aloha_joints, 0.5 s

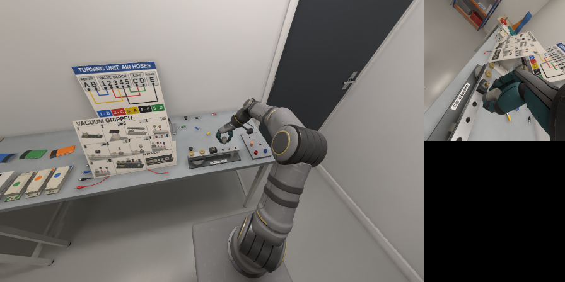R joints 43 30 34 88 22 67 -99, 495 -27 997, 1 0 -100, 22 98 0, 20, tips 13 23 104, 18 55 105, 4 56 105. Torso joints 545. Base. Camera 18 141 1518, 68 -15 -72, -21 -98 0
[0.755, 0.532, 0.598, 1.539, 0.385, 1.172, -1.730, 0.25, 0.013, 0.023, 0.104, 0.018, 0.055, 0.105, 0.004, 0.056, 0.105, 0.545, 0.000, 0.000, 0.000]

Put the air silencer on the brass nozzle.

[0.645, 0.652, 0.650, 1.383, 0.242, 1.408, -1.914, 0.06, 0.014, 0.035, 0.101, 0.017, 0.047, 0.103, 0.004, 0.051, 0.104, 0.545, 0.000, 0.000, 0.000]
